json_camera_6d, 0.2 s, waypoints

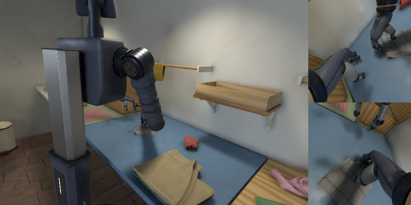R -79 168 1295, -6 98 18, -27 -19 94, 41, tips 15 19 124, 21 75 125, 4 75 125, -13 74 122, -28 77 110. L -187 65 1376, 9 95 31, -95 17 -25, 36, tips 15 -21 125, 21 -73 125, 4 -72 125, -13 -73 122, -27 -75 109. Base. Camera 556, 5 -96 -27
{"right": {"position": [-0.079, 0.168, 1.295], "rotation": [-0.960, -0.010, -0.279, -0.271, -0.195, 0.943], "gripper": 0.041, "thumb": [0.015, 0.019, 0.124], "index": [0.021, 0.075, 0.125], "middle": [0.004, 0.075, 0.125], "ring": [-0.013, 0.074, 0.122], "little": [-0.028, 0.077, 0.110]}, "left": {"position": [-0.187, 0.065, 1.376], "rotation": [0.286, 0.273, -0.918, -0.954, 0.169, -0.247], "gripper": 0.036, "thumb": [0.015, -0.021, 0.125], "index": [0.021, -0.073, 0.125], "middle": [0.004, -0.072, 0.125], "ring": [-0.013, -0.073, 0.122], "little": [-0.027, -0.075, 0.109]}, "base": [0.000, 0.000, 0.000]}

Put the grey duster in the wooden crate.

{"right": {"position": [-0.077, 0.158, 1.294], "rotation": [-0.957, 0.008, -0.290, -0.285, -0.210, 0.935], "gripper": 0.041, "thumb": [0.015, 0.019, 0.125], "index": [0.021, 0.074, 0.126], "middle": [0.004, 0.075, 0.125], "ring": [-0.012, 0.074, 0.121], "little": [-0.028, 0.077, 0.109]}, "left": {"position": [-0.187, 0.065, 1.376], "rotation": [0.286, 0.273, -0.918, -0.954, 0.169, -0.247], "gripper": 0.036, "thumb": [0.015, -0.021, 0.125], "index": [0.021, -0.072, 0.125], "middle": [0.004, -0.072, 0.125], "ring": [-0.013, -0.073, 0.122], "little": [-0.027, -0.075, 0.109]}, "base": [0.000, 0.000, 0.000]}
